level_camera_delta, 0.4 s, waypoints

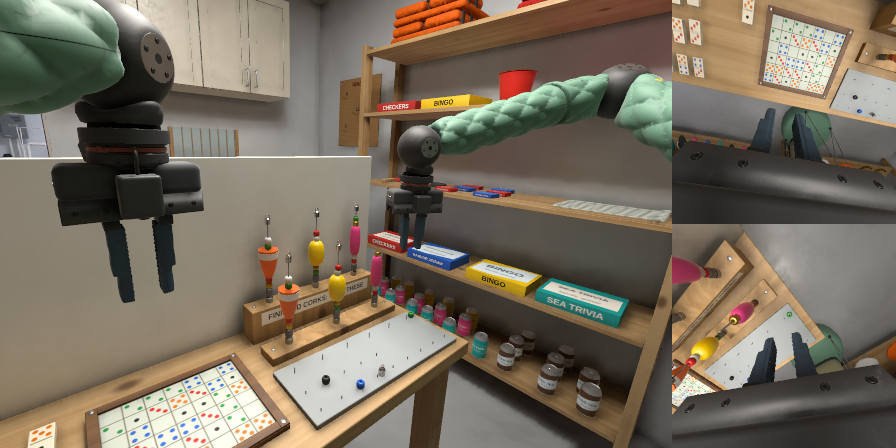R 173 212 678, 0 100 1, 98 0 22, 22. L -189 144 299, 0 100 0, 77 0 63, 24. Camera 401, 1 25 97, 100 -3 0

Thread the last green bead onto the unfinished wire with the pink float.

R514631496499536500500 L500500500500500500500
